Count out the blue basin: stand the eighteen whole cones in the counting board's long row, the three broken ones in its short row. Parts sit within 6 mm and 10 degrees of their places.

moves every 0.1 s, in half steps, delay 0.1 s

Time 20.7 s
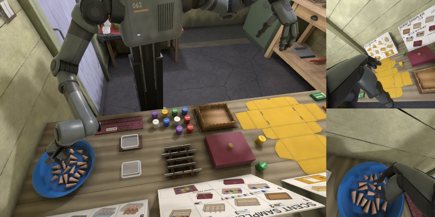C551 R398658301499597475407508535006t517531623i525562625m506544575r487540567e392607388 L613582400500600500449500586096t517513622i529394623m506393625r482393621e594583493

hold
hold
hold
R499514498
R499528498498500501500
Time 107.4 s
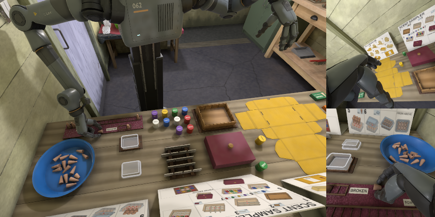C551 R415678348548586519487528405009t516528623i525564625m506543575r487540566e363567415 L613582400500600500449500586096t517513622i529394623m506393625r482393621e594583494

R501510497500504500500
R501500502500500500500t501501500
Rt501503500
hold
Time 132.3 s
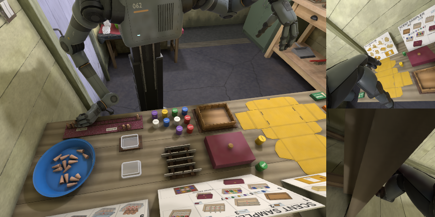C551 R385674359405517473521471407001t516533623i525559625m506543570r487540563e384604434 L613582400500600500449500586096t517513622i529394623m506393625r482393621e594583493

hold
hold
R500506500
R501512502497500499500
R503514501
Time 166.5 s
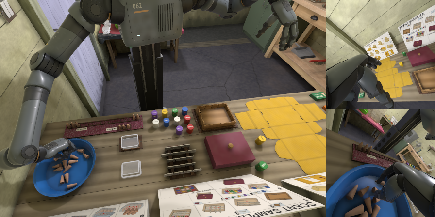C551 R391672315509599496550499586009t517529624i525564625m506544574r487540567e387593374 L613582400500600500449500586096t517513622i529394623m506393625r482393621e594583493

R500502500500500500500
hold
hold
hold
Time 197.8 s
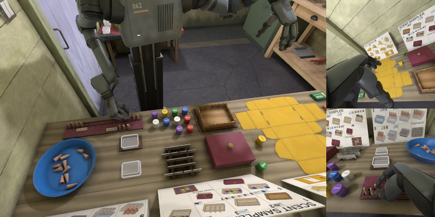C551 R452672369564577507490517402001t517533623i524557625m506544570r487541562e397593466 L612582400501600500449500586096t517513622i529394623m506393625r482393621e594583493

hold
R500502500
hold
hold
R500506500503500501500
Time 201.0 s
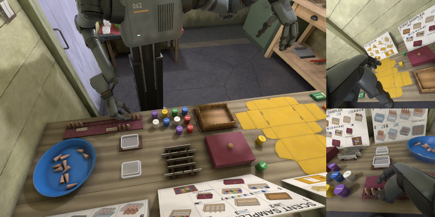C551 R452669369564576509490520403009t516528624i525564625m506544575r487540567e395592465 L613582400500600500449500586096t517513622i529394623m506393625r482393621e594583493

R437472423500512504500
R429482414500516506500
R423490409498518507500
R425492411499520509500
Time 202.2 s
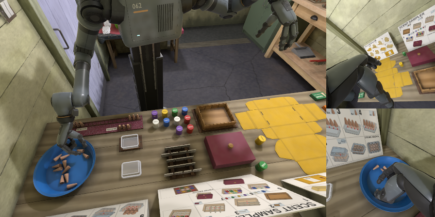C551 R407663316543588480437513423009t516528624i525564625m506544575r487540567e397614435 L612582400501600500449500586096t517513622i529394623m506393625r482393621e594583493

R504550500501520508500e543522494
R505536502
R501518502501502502500
hold
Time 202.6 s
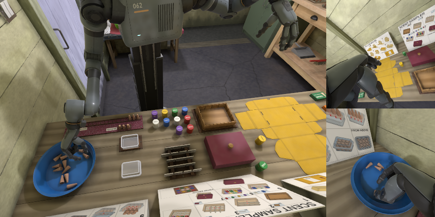C551 R407673314533591475425510435009t516528624i525564625m506544575r487540567e407620433 L613582400500600500449500586096t517513622i529394623m506393625r482393621e594583493

hold
R503500501
hold
hold
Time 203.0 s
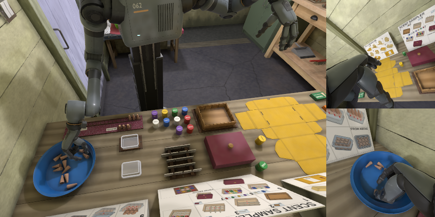C551 R407673314533591475424510435009t516528624i525564625m506544575r487540567e408620432 L613582400500600500449500586096t517513622i529394623m506393625r482393621e594583493

hold
R500504500
R500508500
R502510499
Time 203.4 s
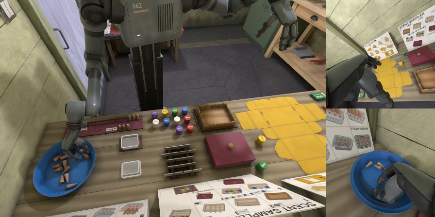C551 R407674314533591475424510435009t516528624i525564625m506544575r487540567e408620433 L613582400500600500449500586096t517513622i529394623m506393625r482393621e594583493

R500510500
R500512500
R500512500
R500510500
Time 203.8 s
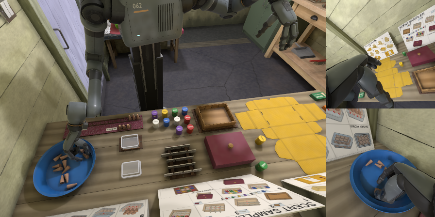C551 R407676314533591476424510435009t516528624i525564625m506544575r487540567e408621432 L613582400500600500449500586096t517513622i529394623m506393625r482393621e594583493

R500510500
R499512498
R499512498
R500510500
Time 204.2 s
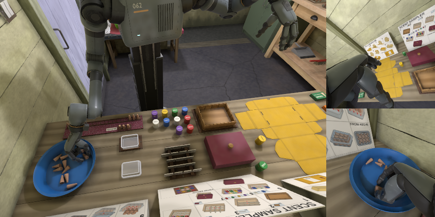C551 R407678314533591476424510435009t516528624i525564625m506544575r487540567e409621432 L613582400500600500449500586096t517513622i529394623m506393625r482393621e594583493

R501500502
hold
Ri500501500
hold
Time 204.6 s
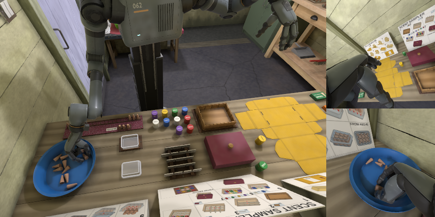C551 R407679314533591475424509435009t516528624i525564625m506544575r487540567e409621432 L613582400500600500449500586096t517513622i529394623m506393625r482393621e594583493

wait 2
Rt500505500i499496500
R497498499
Rt500505500
Rt500505500i499495500
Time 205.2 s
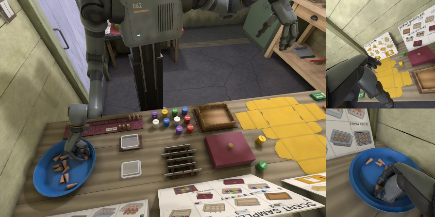C551 R407678314533591476424510435004t516532624i525561625m506544575r487540567e409621432 L613582400500600500449500586096t517513622i529394623m506393625r482393621e594583493

Rt501500500i500497500
Rt501502499i500498499m500500499r500500499
Rm500500498r500500498
Rt501506499i500497499m500500497r500500497
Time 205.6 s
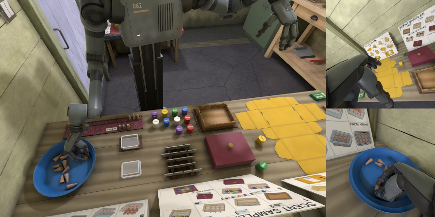C551 R407678314533591475424510435003t517532624i525559625m506544575r487540566e409621432 L613582400500600500449500586096t517513622i529394623m506393625r482393621e594583493

Rt500505499
hold
hold
R500500500500498500500
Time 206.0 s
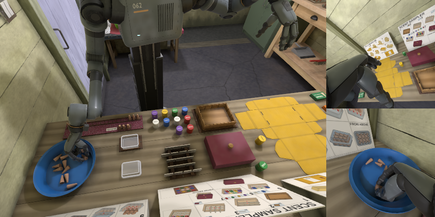C551 R407678314533591475424510435001t516534623i525560625m506544572r487540564e409621432 L613582400500600500449500586096t517513622i529394623m506393625r482393621e594583493

R497498499500494500500
R495498498500486500500
R492500497500478500500
R492502497500476500500
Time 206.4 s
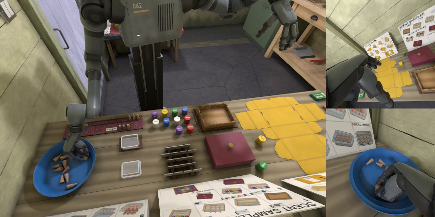C551 R406678314534591477428509431001t516534623i525560625m506544572r487540564e406620432 L613582400500600500449500586096t517513622i529394623m506393625r482393621e594583493

R493502498499480498500
hold
hold
R502500499500500500500
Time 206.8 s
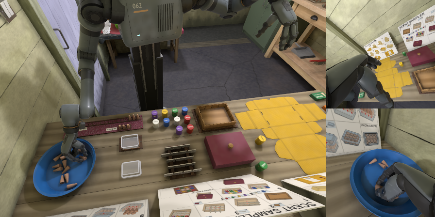C551 R405678314537591482438510422001t516534623i525560625m506544572r487540564e399617431 L613582400500600500449500586096t517513622i529394623m506393625r482393621e594583493

hold
hold
hold
Rt501501500i500498500
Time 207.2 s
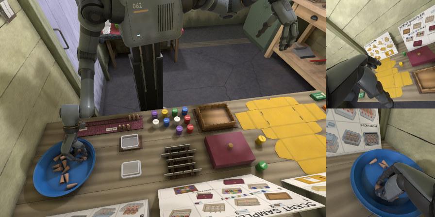C551 R405678314537591482438510422001t516534623i525560625m506544572r487540564e399617431 L613582400500600500449500586096t517513622i529394623m506393625r482393621e594583493

Rt500501500i500500501
Rt500499500i500501500
Rt500498500i500502500
Rt500497500i500502499
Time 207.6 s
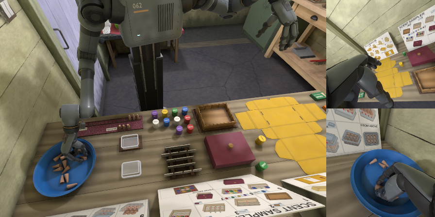C551 R405678314537591482438510422002t516533624i525561626m506544572r487540564e399617431 L613582400500600500449500586096t517513622i529394623m506393625r482393621e594583493

Rt500497500i500503500
Rt500497500m500500501r500500501
Rt501498500i500502500m500500502r500500502
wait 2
Rt500499500m500500501r500500501
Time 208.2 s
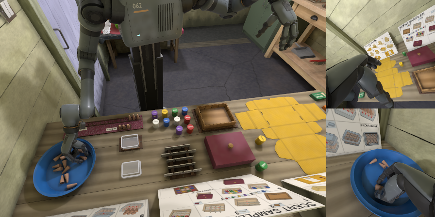C551 R405678314537591482438510422008t517529624i525564625m506544574r487540566e399617431 L613582400500600500449500586096t517513622i529394623m506393625r482393621e594583493

Rm500500501
Rm500500501r500500501
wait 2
R507498495514500527500
R515494490528500551500
R517492487526500552500
R511494489520498542500e504508449
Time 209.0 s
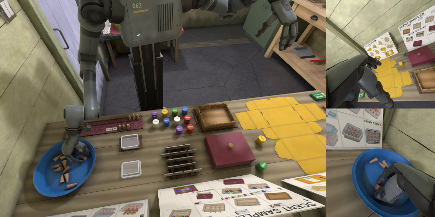C551 R406678313520598492437506423009t516529624i525564625m506544575r487540566e401619425 L612582400501600500449500586096t517513622i529394623m506393625r482393621e594583493

R507496495513500523500e499502468
hold
hold
hold
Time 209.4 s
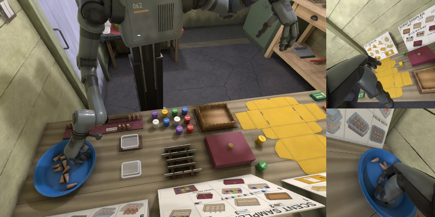C551 R407677312500600501436501423009t516529624i525564625m506544575r487540566e402620418 L613582400500600500449500586096t517513622i529394623m506393625r482393621e594583493

R500500500500498500500
R500504500500496500500
R501506502500494500500
hold
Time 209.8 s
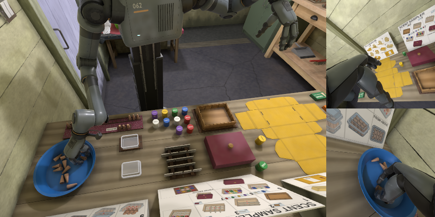C551 R407677312500600502437501422009t516529624i525564625m506544575r487540566e402620418 L613582400500600500449500586096t517513622i529394623m506393625r482393621e594583493

R500502500
hold
hold
Rt501503500i500497500
Rt500505500i499494500
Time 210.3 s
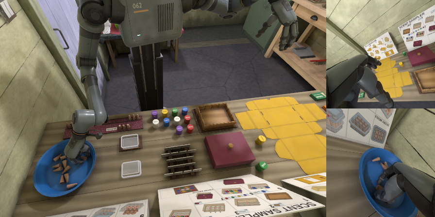C551 R407678312500600501438501421009t516529624i525564625m506544575r487540566e401620418 L613582400500600500449500586096t517513622i529394623m506393625r482393621e594583493

Rt500505500
Rt500501500i500498500
Rt501503499i500496498m500500499r500500499
Rm500500497r500500497
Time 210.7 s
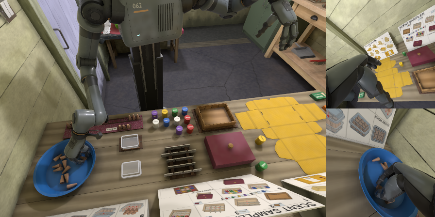C551 R407678312500600501438501421005t516531624i525561626m506544575r487540566e401620418 L613582400500600500449500586096t517513622i529394623m506393625r482393621e594583493

Rt501505499i500494499
Rm500500497r500500497
Rr500501498
Rm500500498
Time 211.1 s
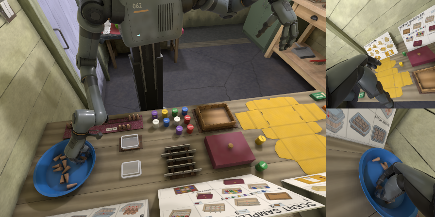C551 R407678312500600501438501421004t516531624i525560626m506544572r487540563e401620418 L613582400500600500449500586096t517513622i529394623m506393625r482393621e594583493

hold
R500500500
R500496500
R498492501
R498478501
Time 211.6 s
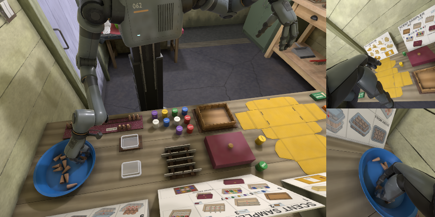C551 R407678312500600502438502421004t516531624i525560626m506544570r487541562e401620419 L613582400500600500449500586096t517513622i529394623m506393625r482393621e594583493

R501462504500498500500
R506448521500490500500
R509442546500480500500
R516458582500466500500
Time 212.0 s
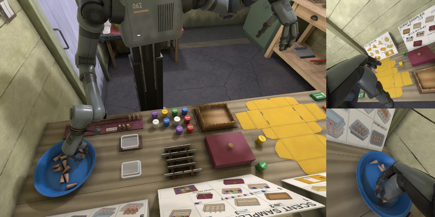C551 R408670314500600501441501419004t516531624i525560626m506544570r487541562e399618421 L613582400500600500449500586096t517513622i529394623m506393625r482393621e594583493

R524482609500452500500e451436608
R528504618499448498500e453420612
R528520613499450498500e465420599
R521542584499462498500e485446568
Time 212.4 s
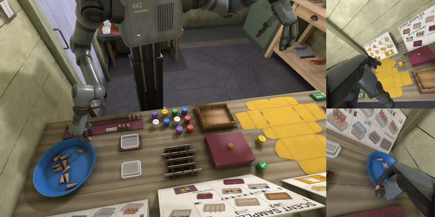C551 R413665335500600501469501405004t516531624i525560626m506544570r487541562e390606442 L613582400500600500449500586096t517513622i529394623m506393625r482393621e594583493

R514558548500478500500e502478533
R506552521502490499500e508498510
R500538506e507506502
R501520502
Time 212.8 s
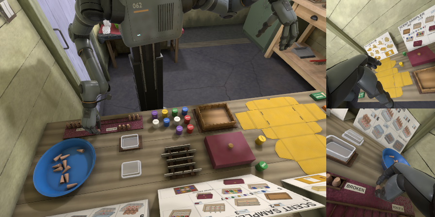C551 R416675348499600501489501401004t516531624i525560626m506544570r487541562e390599452 L613582400500600500449500586096t517513622i529394623m506393625r482393621e594583493

hold
hold
R500502500500500500500
Rt501504499i500496498
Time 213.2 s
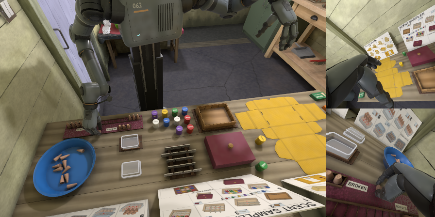C551 R416677348500600502489501401004t516531624i525560626m506544570r487541562e390600451 L613582400500600500449500586096t517513622i529394623m506393625r482393621e594583493

Rt501501500i500499500
Rt500499500i500501500
Rt500499500i500501500
Rt500498500i500502500
